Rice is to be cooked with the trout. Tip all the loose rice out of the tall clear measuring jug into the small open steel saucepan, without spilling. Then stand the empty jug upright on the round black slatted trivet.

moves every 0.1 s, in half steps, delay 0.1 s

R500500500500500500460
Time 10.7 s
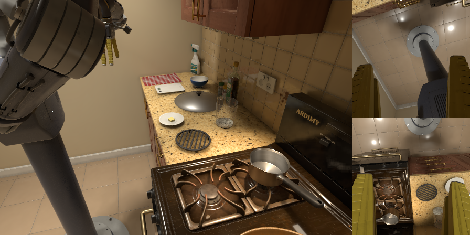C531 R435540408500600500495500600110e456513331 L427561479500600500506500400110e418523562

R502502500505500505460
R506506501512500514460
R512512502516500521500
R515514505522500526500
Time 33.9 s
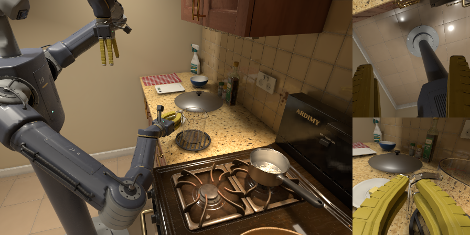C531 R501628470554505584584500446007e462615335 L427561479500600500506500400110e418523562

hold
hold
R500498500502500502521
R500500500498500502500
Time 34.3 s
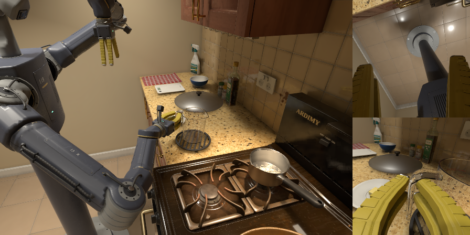C531 R501628470554504584584500446007e461616334 L427561479500600500506500400110e418523562

R500502500498500500500
R500500500
hold
hold
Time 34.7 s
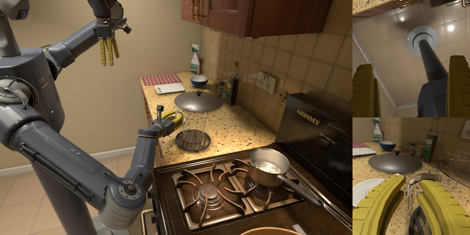C531 R501628470554505584584499446028e462615335 L427561479500600500506500400110e418523562

hold
hold
hold
hold
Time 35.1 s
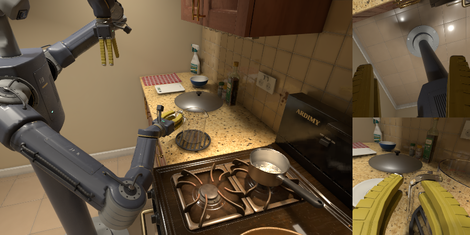C531 R501628470554505584584499446028e462615335 L427561479500600500506500400110e418523562

hold
R497506495498500502500
R490512486497500504500
R482512474497500504500
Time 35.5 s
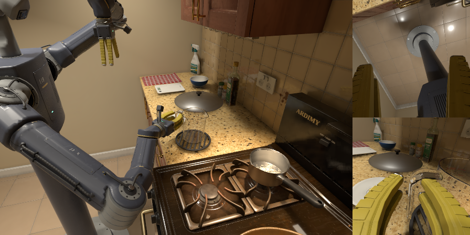C531 R500629469554507584584500446028e461615333 L427561479500600500506500400110e418523562

R476506463
R470496454
R464488444
R462482442
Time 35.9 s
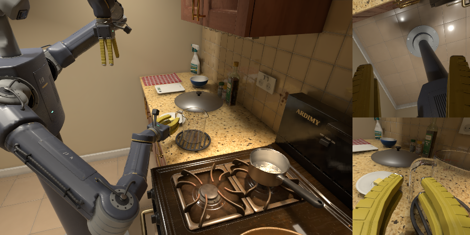C531 R494629460554508584584500446028e458614327 L427561479500600500506500400110e418523562

R465474447
R473470458
R480468468
R488478479
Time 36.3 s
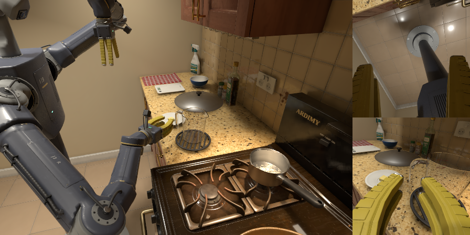C531 R487623449554508584584500446028e452608314 L427561479500600500506500400110e418523562

R496490491
hold
hold
hold
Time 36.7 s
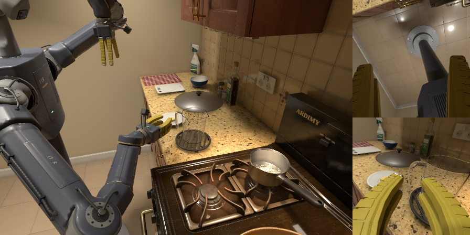C531 R486622448554508584584500446028e451607312 L427561479500600500506500400110e418523562

hold
hold
R500502500
hold
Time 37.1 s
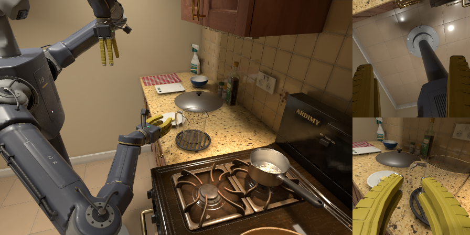C531 R486622448554508584584500446028e451607312 L427561479500600500506500400110e418523562

hold
hold
hold
hold
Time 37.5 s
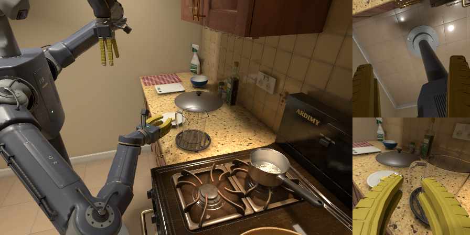C531 R487622448554508584584500446028e451607312 L427561479500600500506500400110e418523562

hold
hold
hold
hold
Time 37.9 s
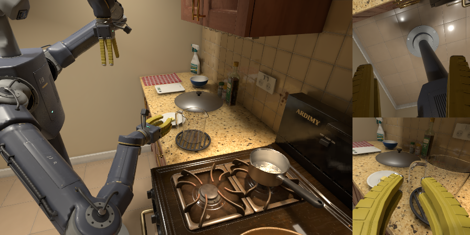C531 R487622448554508584584500446028e451607312 L427561479500600500506500400110e418523562

hold
hold
hold
hold
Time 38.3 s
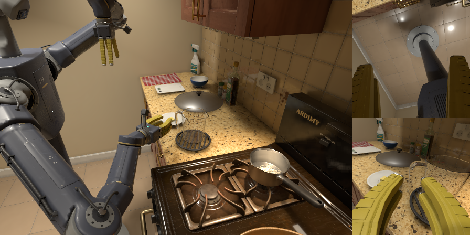C531 R487622448554508584584500446028e451607312 L427561479500600500506500400110e418523562

hold
hold
hold
hold
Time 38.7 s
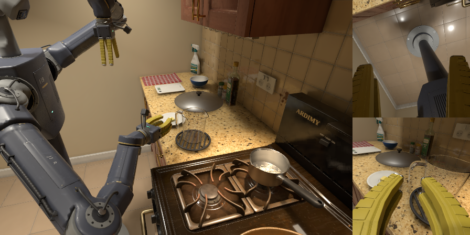C531 R487622448554508584584500446028e451607312 L427561479500600500506500400110e418523562

done
